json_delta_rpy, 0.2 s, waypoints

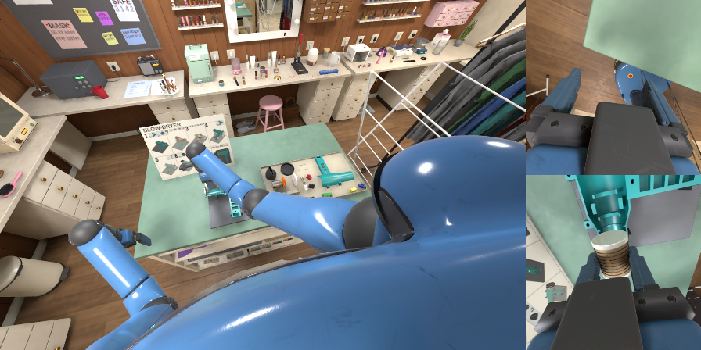R 604 10 131, -1 -1 -100, -98 19 0, 46. L 441 372 121, 0 0 -100, 1 -100 0, 94. Base. Camera 95 -29 860, 50 -23 -83, -42 -91 0

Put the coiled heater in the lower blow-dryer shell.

{"right": {"position": {"x": 0.8, "y": 8.7, "z": -25.9}, "rotation": {"roll": 0.3, "pitch": -0.2, "yaw": 0.1}, "grip": 0.39}, "left": {"position": {"x": 0.0, "y": -0.6, "z": 0.2}}, "base": {"forward": 0.1, "left": 0.1, "turn_left": 0.0}}
